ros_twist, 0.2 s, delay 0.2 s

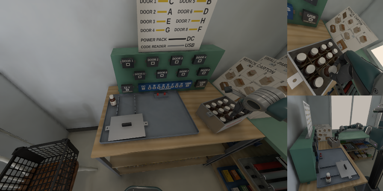R 473 -488 138, -1 -2 -100, 70 -71 0, 12, tips 16 28 124, 16 64 126, 6 45 63, -10 43 56, -22 42 51. Base. Camera 135 -3 579, 73 3 -69, 4 -100 0

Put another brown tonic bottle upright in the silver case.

twist: {linear: {x: -0.002, y: -0.001, z: -0.049}, angular: {x: 0.00, y: 0.00, z: 0.00}}
gripper: {position: 0.000}
thumb: {thumb_x: 0.000, thumb_y: 0.000, thumb_z: 0.000}
index: {index_x: 0.000, index_y: 0.000, index_z: 0.000}
middle: {middle_x: 0.000, middle_y: 0.000, middle_z: 0.000}
ring: {ring_x: 0.000, ring_y: 0.000, ring_z: 0.000}
little: {little_x: 0.000, little_y: 0.000, little_z: 0.000}
cmd_vel: {linear: {x: 0.000, y: 0.000}, angular: {z: 0.00}}
